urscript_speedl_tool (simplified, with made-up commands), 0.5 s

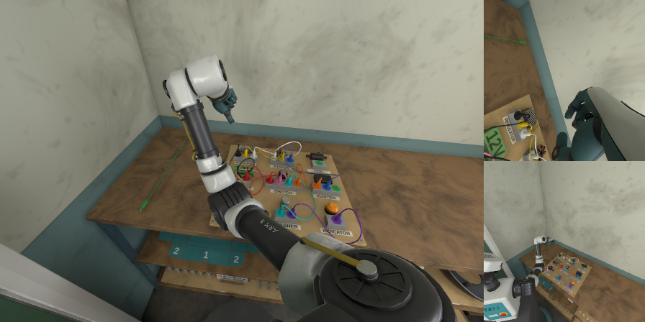R -29 297 562, 44 87 21, -32 -6 94, 13, tips 17 27 106, 17 67 107, 6 43 75, -10 40 66, -21 39 60. Base. Head -39 38. Camera 555, 3 66 75, 100 -4 0

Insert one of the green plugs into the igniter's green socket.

speedl(in_tool([0.190, 0.043, 0.007, 0.02, 0.35, -0.55]), a=5)
rq_move(222)
set_thumb([0.000, 0.000, 0.000])
set_index([0.000, 0.000, 0.000])
set_middle([0.000, 0.000, 0.000])
set_ring([0.000, 0.000, 0.000])
set_little([0.000, 0.000, 0.000])
set_base([0.000, 0.000, 0.000])
set_head([0.00, 0.00])
